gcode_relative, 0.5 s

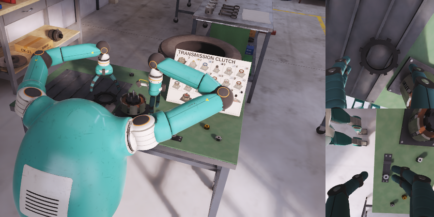R 350 -182 170, 1 0 -100, 99 13 1, 52, tips 0 -35 145, 12 34 146, -12 35 147. L 562 162 74, 0 -2 -100, 40 -92 2, 126, tips 0 75 145, 12 -74 147, -12 -74 146. Base. Camera -718 -490 945, 80 20 -57, 29 -95 8

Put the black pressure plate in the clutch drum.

T1 G91 G1 X0.0 Y0.0 Z0.0 A0.0 B0.0 C0.0 S52.0
T2 G91 G1 X-2.5 Y0.7 Z-19.3
